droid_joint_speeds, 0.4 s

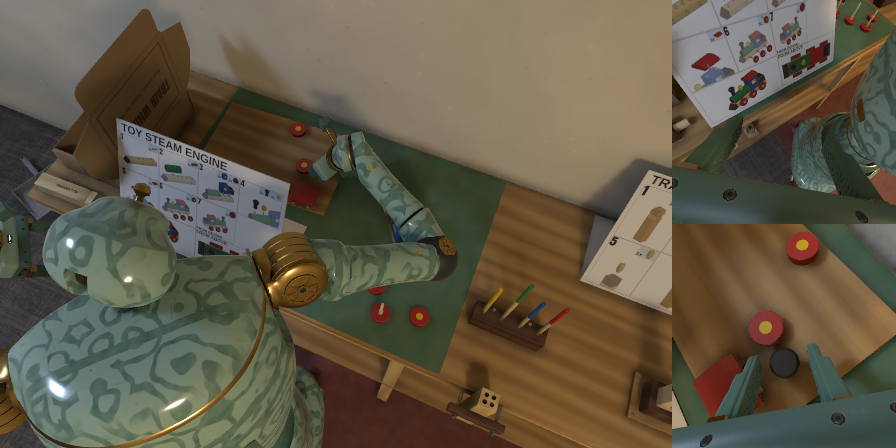R joints -12 61 22 119 -135 78 -27, 450 -433 51, 51 18 -84, 34 -94 0, 48. L joints 78 70 -57 134 -86 76 -56, 369 143 218, -5 -71 -70, -100 7 0, 84. Torso joints 241. Base. Camera -233 -185 1131, 42 -18 -89, -40 -91 -1

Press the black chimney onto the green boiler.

[0.01, 0.01, -0.02, -0.01, 0.00, 0.00, 0.00, 0.83, 0.00, 0.00, 0.00, 0.00, 0.00, 0.00, 0.00, 0.24, 0.000, 0.000, 0.000, 0.000]
